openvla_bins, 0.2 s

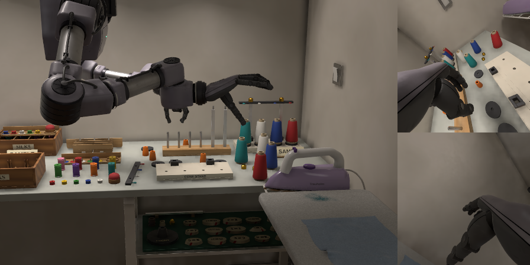R 153 -77 1371, 81 58 5, 58 -81 -11, 96, tips 15 -12 123, 26 105 124, 5 106 125, -16 106 122, -40 102 103. L -97 -54 2138, 0 96 27, -97 7 -23, 39, tips 15 -20 124, 23 -73 126, 5 -74 125, -11 -40 66, -27 -38 60. Base. Camera 704, 1 -96 -26

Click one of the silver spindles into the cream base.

128 128 128 128 128 128 255 128 128 128 128 128 128 128 128 128 128 128 128 128 128 128 146 130 151 129 103 119 103 128 128 128 128 128 128 128 128 128 128 128 128 128 128 128 128 128 128
